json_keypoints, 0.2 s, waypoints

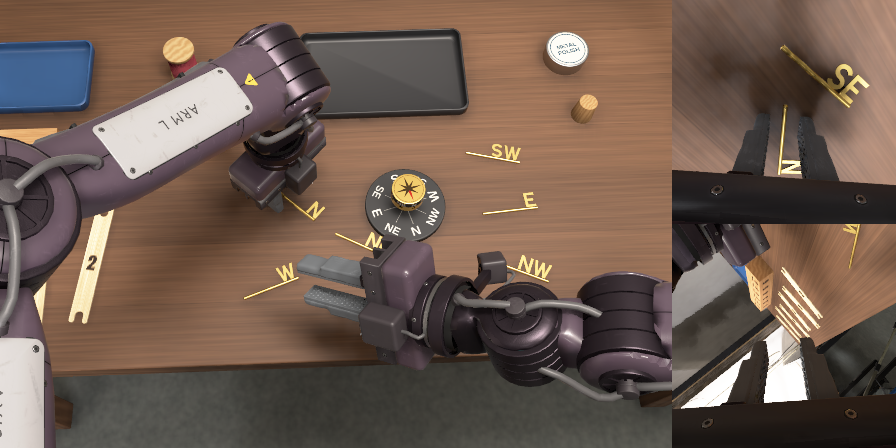R 424 90 969, 34 83 -44, -58 -19 -80, 26. L 589 141 812, 0 0 -100, 78 -63 0, 23. Camera 206 63 1636, 38 1 -92, 3 -100 0
{"right": {"points": [383.4, -9.8, 1021.1, 437.0, 94.7, 987.0, 410.3, 86.1, 950.2]}, "left": {"points": [589.4, 140.9, 932.1, 605.8, 127.4, 812.0, 572.1, 154.7, 812.2]}}

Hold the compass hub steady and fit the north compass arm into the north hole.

{"right": {"points": [383.1, -10.0, 1020.8, 436.7, 94.4, 986.7, 410.0, 85.8, 949.9]}, "left": {"points": [589.8, 140.6, 931.2, 597.0, 134.5, 811.2, 581.5, 147.1, 811.3]}}
